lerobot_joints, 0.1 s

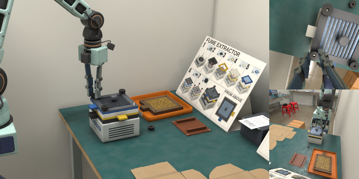R joints -31 15 -18 116 6 49 159, 425 112 154, 0 0 -100, 52 -86 0, 24. Torso joints 325. Base. Camera -48 -1366 806, 37 85 -38, 92 -39 1
{"j1.pos": -31.2, "j2.pos": 15.4, "j3.pos": -17.5, "j4.pos": 116.4, "j5.pos": 6.2, "j6.pos": 49.1, "j7.pos": 159.1, "grip.pos": 17, "t1.pos": 325.0, "forward.pos": 0.0, "left.pos": 0.0, "turn_left.pos": 0.0}

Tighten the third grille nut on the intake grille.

{"j1.pos": -27.1, "j2.pos": 15.0, "j3.pos": -12.9, "j4.pos": 116.2, "j5.pos": 4.8, "j6.pos": 49.2, "j7.pos": 133.1, "grip.pos": 25, "t1.pos": 325.1, "forward.pos": -0.1, "left.pos": -0.1, "turn_left.pos": 0.0}
